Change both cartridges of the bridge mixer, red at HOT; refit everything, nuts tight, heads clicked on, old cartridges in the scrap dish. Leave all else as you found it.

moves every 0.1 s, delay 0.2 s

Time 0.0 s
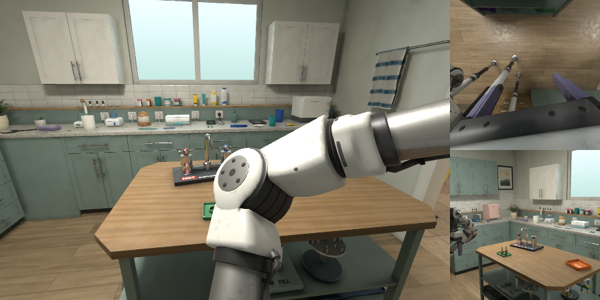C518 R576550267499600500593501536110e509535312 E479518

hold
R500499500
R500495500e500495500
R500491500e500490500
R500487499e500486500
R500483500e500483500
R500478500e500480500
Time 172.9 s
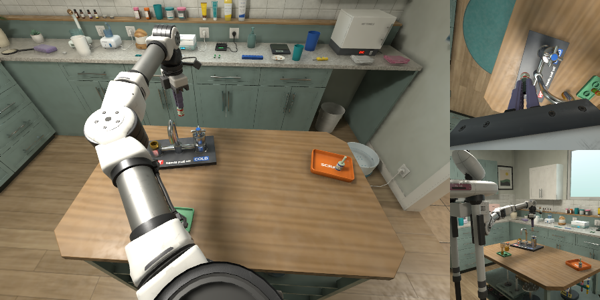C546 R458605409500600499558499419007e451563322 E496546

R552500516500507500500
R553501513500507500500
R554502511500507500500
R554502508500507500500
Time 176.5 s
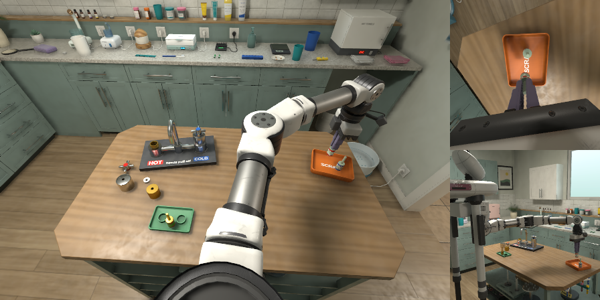C546 R601630377500600500486500401007e520575334 E496546

R500523500
R500514500
R500507500
hold
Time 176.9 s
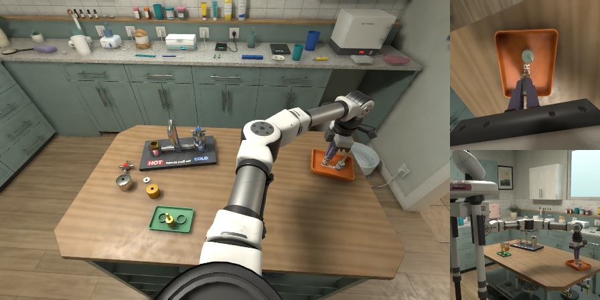C546 R601642377499600500486500401007e520581334 E496546

hold
R500502500
R500501500500500500517
hold
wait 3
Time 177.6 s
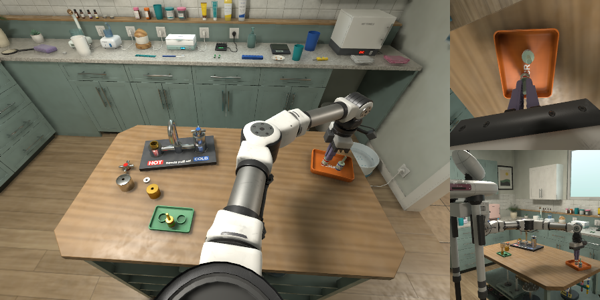C546 R601643377500600500486500401007e520582334 E496546

hold
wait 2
R500499500
hold
hold
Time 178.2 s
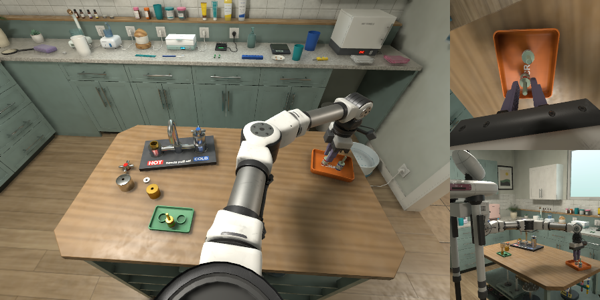C546 R601643377500600500486500401024e520582334 E496546

hold
R500494500
R500487500
R500478500
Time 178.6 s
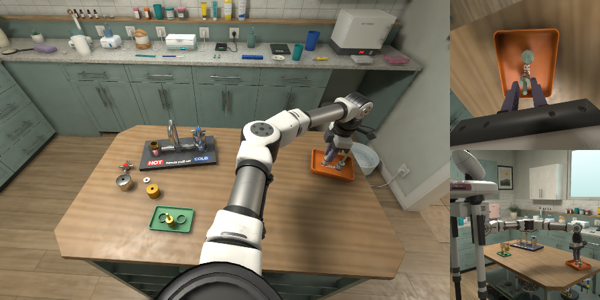C546 R601643377500600500486500401024e520582334 E496546

R498472500500500500503
R489471496
R477474490
R463479484
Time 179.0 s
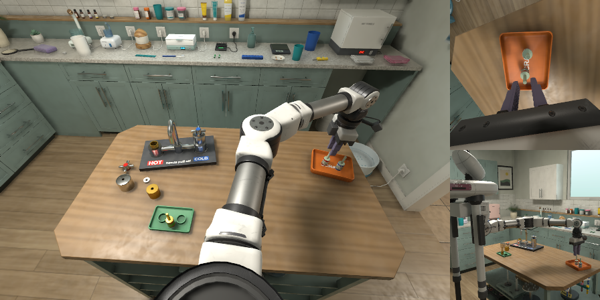C546 R600633377500600500486500401024e519578334 E496546

R453486479
R448492477e438501501
R447495477e440504497
R447497477
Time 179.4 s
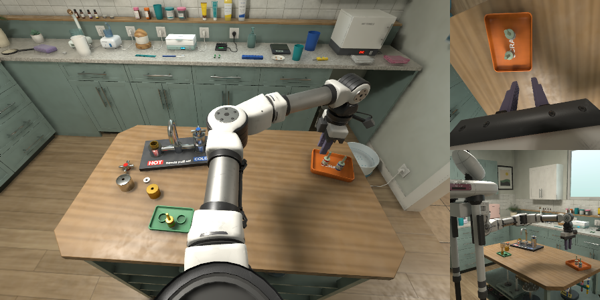C546 R583625370500600501486501401027e501573336 E496546

R447499476
R447500476
R447501476
R447502476
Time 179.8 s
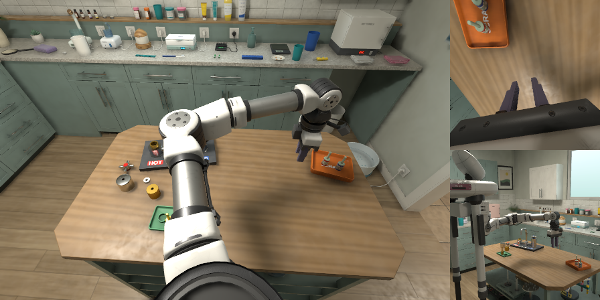C546 R560624360500600501486501401027e476574334 E496546

R447502476
R447503477e450509471
R448504477
R448504477500500500500
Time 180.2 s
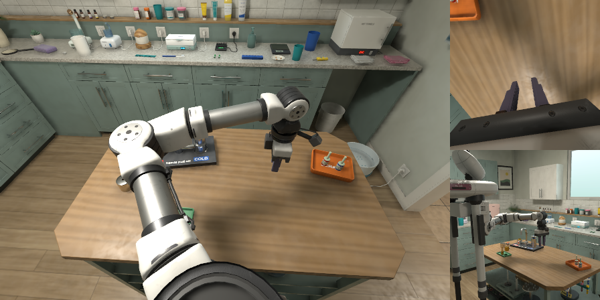C546 R537624350500600500486500401027e453575325 E496546

R447504477
R447504477
R448504477
R448505478e466508448
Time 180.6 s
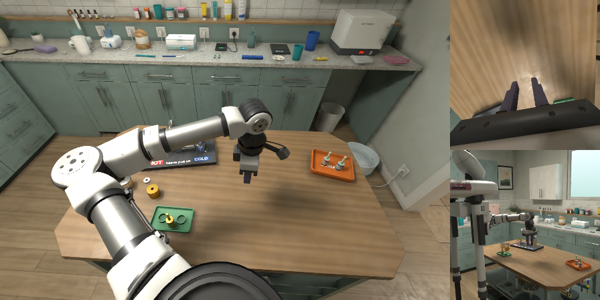C546 R514626341500600501486501401027e432578308 E496546

R448505478e470510445
R448505477e474509441
R448505477500500501500e478508439
R448506478
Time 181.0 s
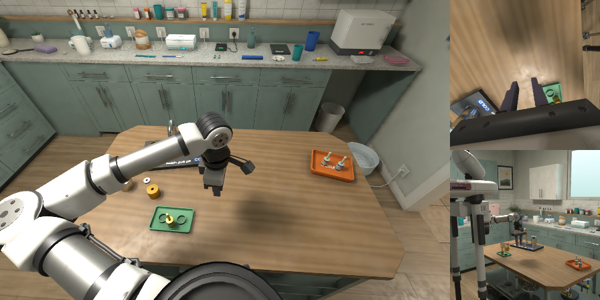C546 R492628331501600500486500401027e416582285 E496546

R449506478
R453504480e493493441
R459505482e497484448
R469504486e500488462
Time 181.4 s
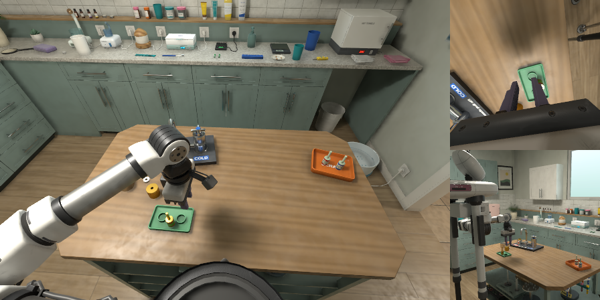C546 R469630321501600500486500401027e408584258 E496546

R479503491
R490502496
hold
hold
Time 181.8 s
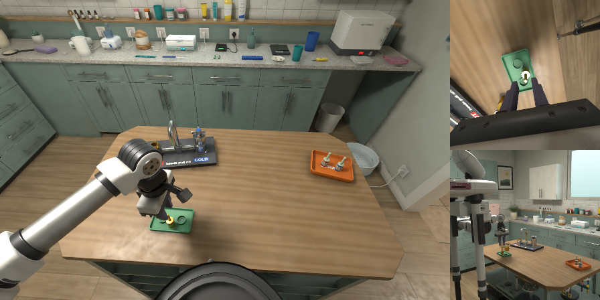C546 R457633316500600500486500401027e408582240 E496546

hold
hold
R501505500e500506502
R501512500
R501519501
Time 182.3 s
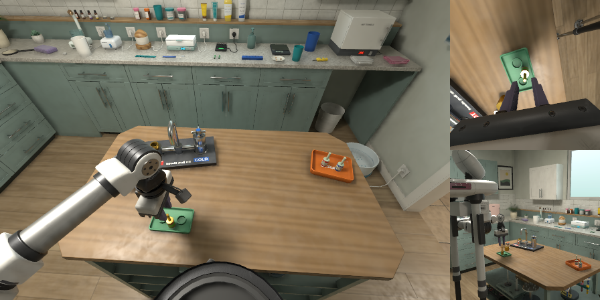C546 R457633316500600500486500401027e408582239 E496546

R500522501
R500520500
R500514500
hold
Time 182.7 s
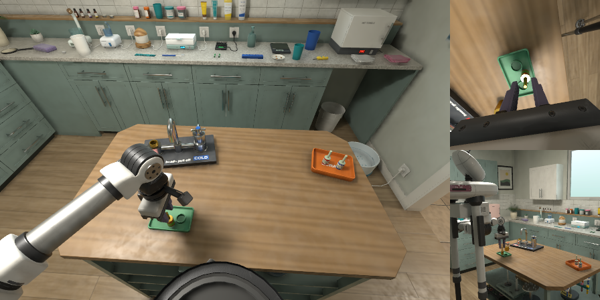C546 R457638316500600500486500401027e408584240 E496546

R500502500
R500500500
R500500500500500500473
hold
hold
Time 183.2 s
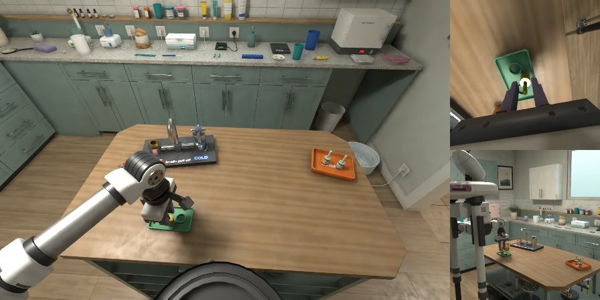C546 R457642316500600500486500401027e408586239 E496546

hold
hold
hold
hold
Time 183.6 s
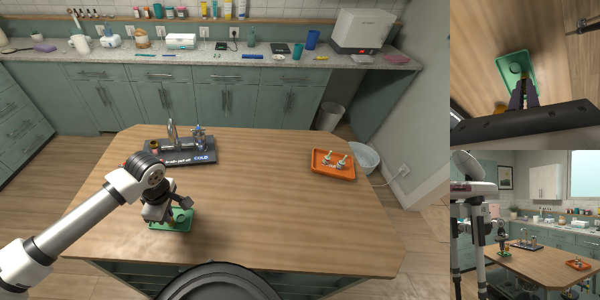C546 R457642316500600500486500401007e408586239 E496546

hold
R500491500
R499481501500499500500
R496472510500494500500
R492468521500488500500
R487470534500486500500
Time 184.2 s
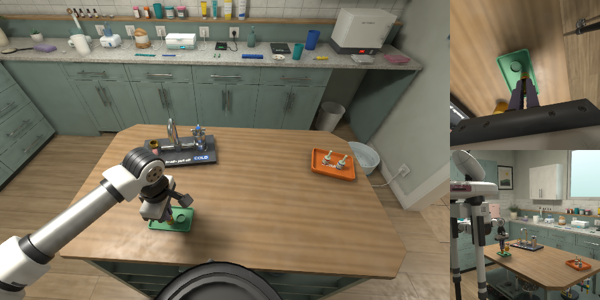C546 R457638317500600500486500401007e408584239 E496546

R483476544500485500500e500488534
R480482550500485500500
R480487552500485500500
R480491553500486500500
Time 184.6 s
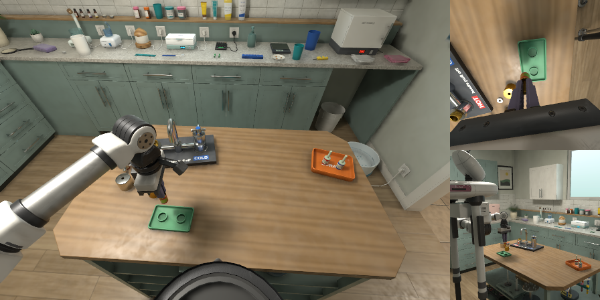C546 R452625330500600500506500400007e407577251 E496546

R480493553501486501500
R479495553501485501500
R479497553500485500500
R479498554500486500500
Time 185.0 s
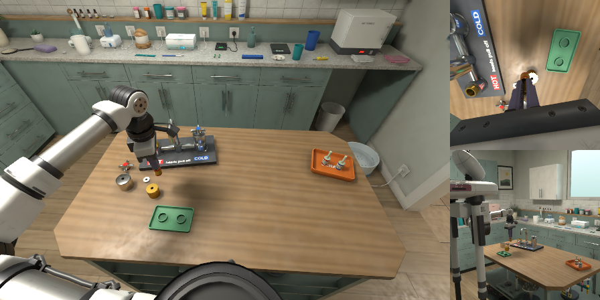C546 R444621353500600499527499404007e410573268 E496546

R479500554501486501500e519499543
R481502549501485501500e520502540
R483503543501485501500
R487503532500485501500
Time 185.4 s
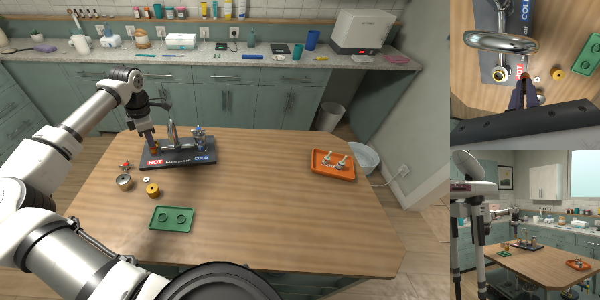C546 R437619373501600499545499411007e417571287 E496546

R491504520500486501500
R495503510501492501500
R498501503501497500500
hold
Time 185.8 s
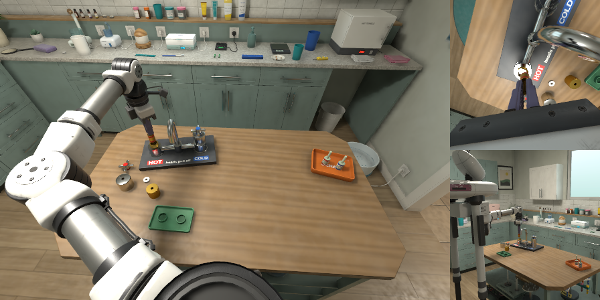C546 R431621390500600499566499425007e425572299 E496546

hold
R500505500
R500510500
R500513500
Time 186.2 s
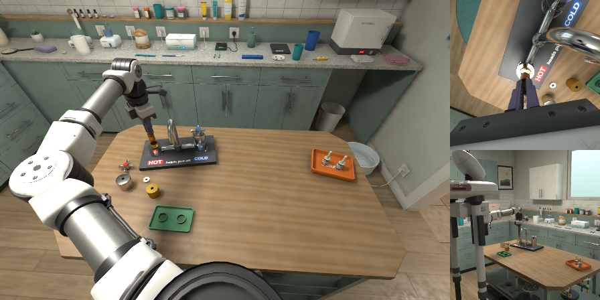C546 R430621391500600500568500426007e425572300 E496546

R500514500
R500514500
R500514500
R499516500
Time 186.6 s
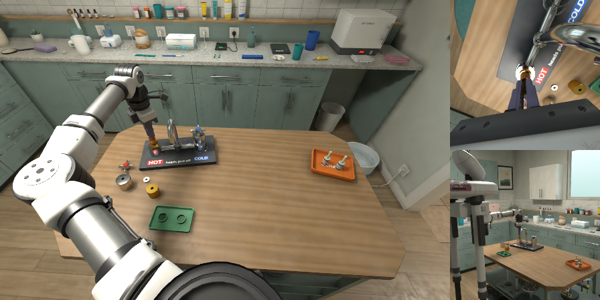C546 R430625391500600500568500426007e425574300 E496546

R499517500
R500514500
R500514500
R500515500
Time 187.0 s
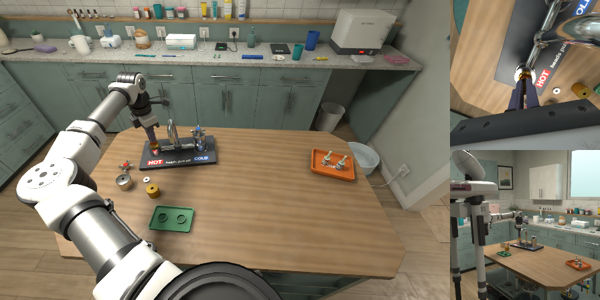C546 R430630391500600500568500426007e424577300 E496546

hold
hold
R499508500
R499502500499500500519
R499500500
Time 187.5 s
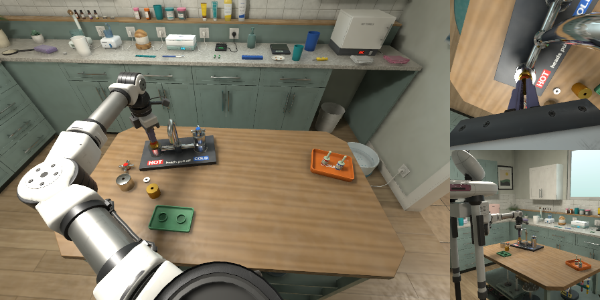C546 R430631391500600501568501426007e424577300 E496546

hold
hold
hold
hold
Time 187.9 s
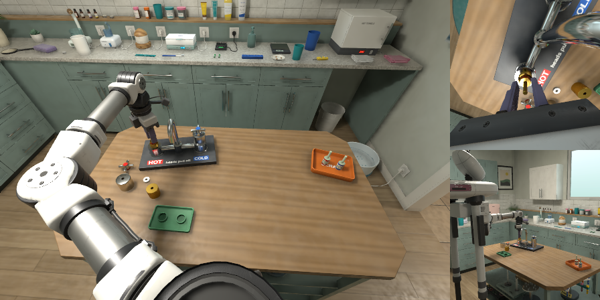C546 R430630391500600500568500426026e425576300 E496546

R500493500
R500485500
R500476500
R500473499500500500512
R500478493
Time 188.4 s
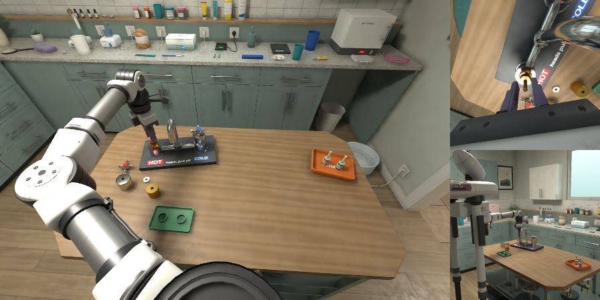C546 R430627391500600500568500426026e425575299 E496546

R499489485500499500500
R497502474500498500500
R497513465
R496522460500499499500
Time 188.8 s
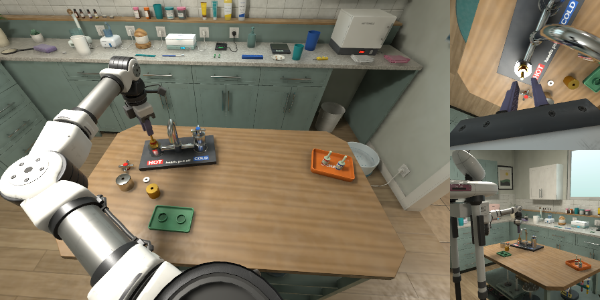C546 R430619388500600500568500427026e423570297 E496546

R497528460500498499500
R497533463
R497535466499498500500
R498534474e493521476
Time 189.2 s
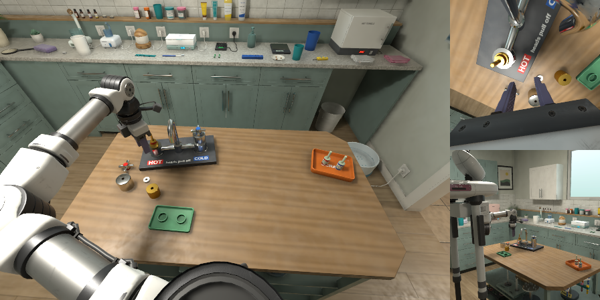C546 R428627372500600501570500428038e414575281 E496546

R499531481500499500500
R499524490500499500500
R500517495500498500500
R500508499
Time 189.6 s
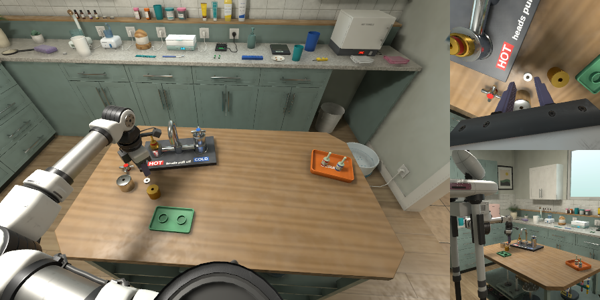C546 R427643360500600500571500430038e411585269 E496546

hold
hold
hold
hold
R500507500
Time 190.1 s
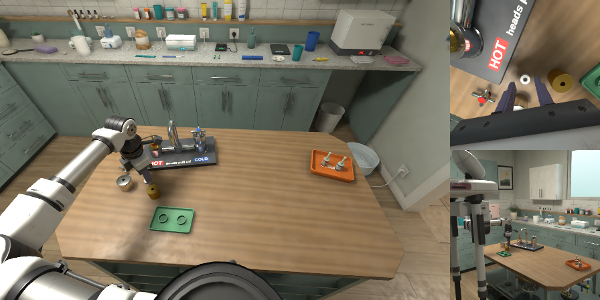C546 R427648359500600500573500431038e410587268 E496546

R499514500
R500516500
R500513500e500509499
R500508500e500507500
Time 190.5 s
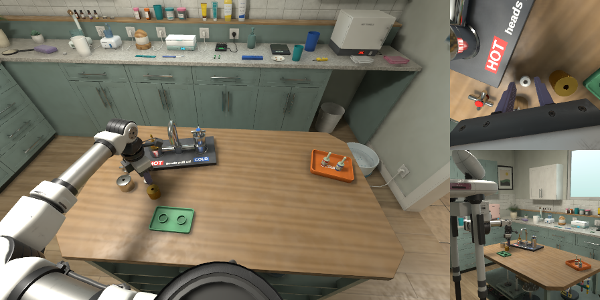C546 R427651359500600500572500431038e411588268 E496546

Re500504500
hold
R500500499500500500481
hold
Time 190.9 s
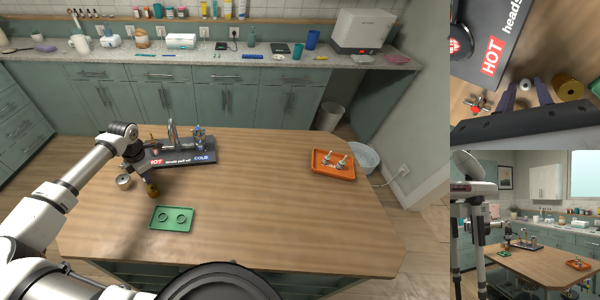C546 R427652359500600500572500431038e411589268 E496546

hold
hold
hold
hold
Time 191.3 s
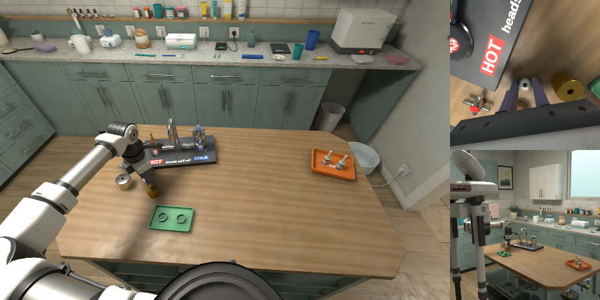C546 R427652359500600500572500431023e411589268 E496546

hold
R500500500500500500496
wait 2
R500494500
R500487501
R500476505
R501467511
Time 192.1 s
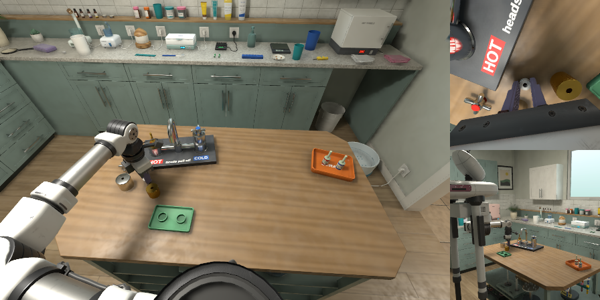C546 R427650359500600500572500431022e411589268 E496546

R501462519
R502461526
R503463531499500500500
R504466534
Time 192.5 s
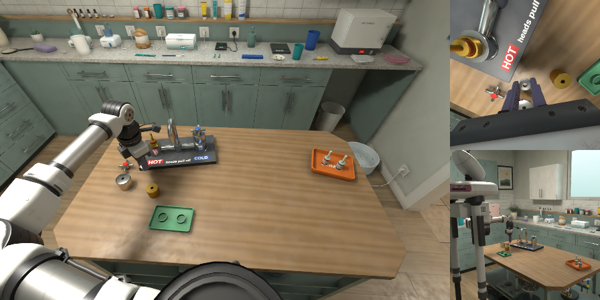C546 R427636365500600500573500431022e411582273 E496546

R503469536
R503473537
R503480534
R503487529
